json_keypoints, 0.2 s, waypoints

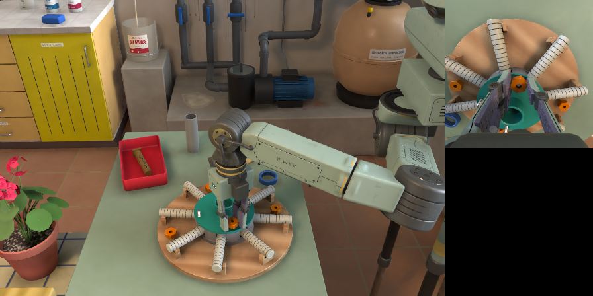R 652 217 89, 0 0 -100, 85 53 0, 26. Base. Camera 626 929 775, 5 -83 -56, -100 -4 -2
{"arm": {"points": [651.8, 217.7, 209.3, 632.0, 205.1, 89.3, 671.5, 229.6, 89.2]}, "base": [0.0, 0.0, 0.000]}

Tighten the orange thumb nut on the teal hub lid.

{"arm": {"points": [651.9, 217.7, 208.3, 630.3, 216.4, 88.3, 673.1, 218.5, 88.3]}}
